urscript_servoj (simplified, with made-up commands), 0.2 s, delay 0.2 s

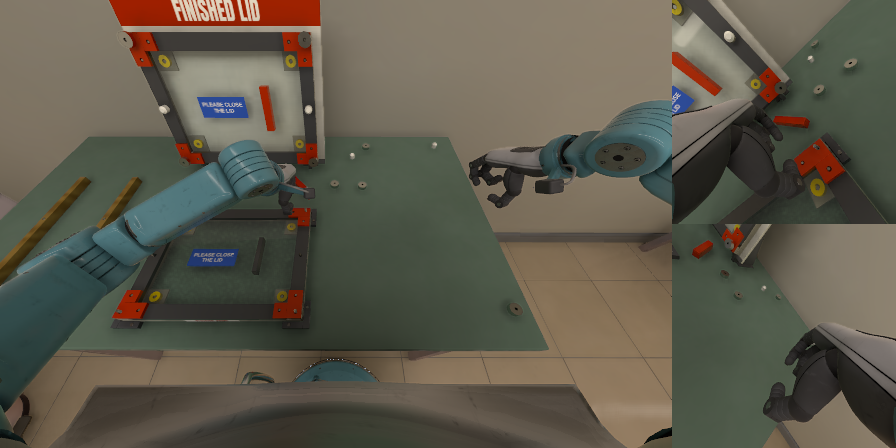R joints 62 74 -51 120 67 -63 26, 493 -317 140, 0 0 -100, 95 31 0, 19, tips 17 24 106, 17 71 108, 6 44 74. L joints 60 30 -59 113 27 -92 63, 526 109 77, 1 -2 -100, -100 1 -1, 20, tips 17 -23 107, 17 -71 108, 6 -44 73. Torso joints 257. Base. Head 0 55. Camera 160 0 501, 57 0 -82, 0 -100 0
right: servoj([1.0811, 1.3000, -0.8892, 2.0878, 1.1763, -1.1011, 0.4551])
right: rq_move(206)
right: set_thumb([0.017, 0.024, 0.106])
right: set_index([0.017, 0.071, 0.108])
right: set_middle([0.006, 0.044, 0.074])
left: servoj([1.0493, 0.5247, -1.0357, 1.9802, 0.4653, -1.6054, 1.0912])
left: rq_move(203)
left: set_thumb([0.017, -0.023, 0.107])
left: set_index([0.017, -0.071, 0.108])
left: set_middle([0.006, -0.044, 0.073])
set_torso([0.257])
set_base([0.000, 0.000, 0.0000])
set_head([-0.0012, 0.9611])

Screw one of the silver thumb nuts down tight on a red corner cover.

right: rq_move(205)
left: servoj([1.0833, 0.5161, -1.0083, 1.9983, 0.5040, -1.6579, 1.0812])
left: rq_move(202)
left: set_thumb([0.016, -0.023, 0.107])
left: set_index([0.016, -0.071, 0.108])
left: set_middle([0.006, -0.044, 0.074])
set_base([0.000, 0.000, 0.0002])
set_head([0.0013, 0.9605])
